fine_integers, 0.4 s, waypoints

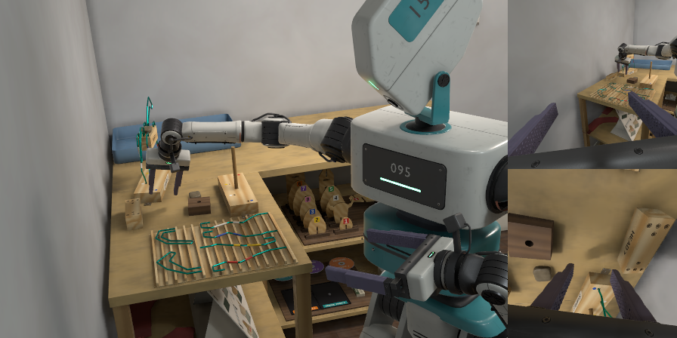R 212 -868 898, -6 -48 -87, 86 -46 20, 67. L 349 54 1089, 16 -98 -15, -98 -17 8, 128. Base. Camera 1056 681 1639, -57 -73 -37, -77 64 -7
21197,-86786,89756,23504,13328,-4146,6659,34885,5424,108874,14823,-11640,11900,12800,0,0,0

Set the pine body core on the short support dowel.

21214,-86783,89745,23516,13325,-4177,6659,34953,5343,108866,14811,-11646,11884,12800,9063,1,7
